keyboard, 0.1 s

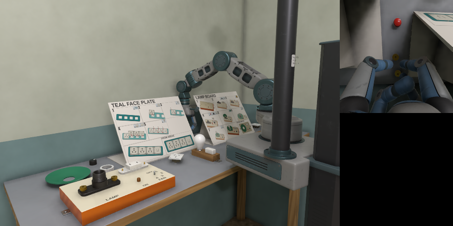R 81 319 1326, 0 100 -9, -100 1 6, 29, tips 0 -24 157, 24 0 158, 0 24 158, 24 0 99. Base. Camera 374, 0 15 99, 100 2 0

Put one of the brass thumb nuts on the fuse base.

> a3 r1 w3 i1 q1 j1 x1
